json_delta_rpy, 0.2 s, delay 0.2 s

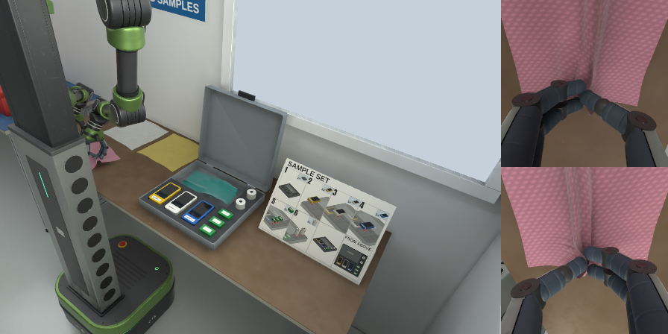R 144 176 45, 1 0 -100, 99 -14 1, 0, tips 0 -6 141, 12 8 145, -12 10 145. L 176 367 46, 0 0 -100, -99 14 0, 0, tips 0 4 141, 12 -7 144, -12 -8 145. Base. Camera -579 -1056 982, 70 40 -59, 55 -83 9

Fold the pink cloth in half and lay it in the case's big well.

{"right": {"position": {"x": -0.7, "y": 0.0, "z": 0.0}, "index": {"index_x": 0.0, "index_y": -1.5, "index_z": -0.3}}, "left": {"position": {"x": 0.4, "y": 0.5, "z": 0.5}}}
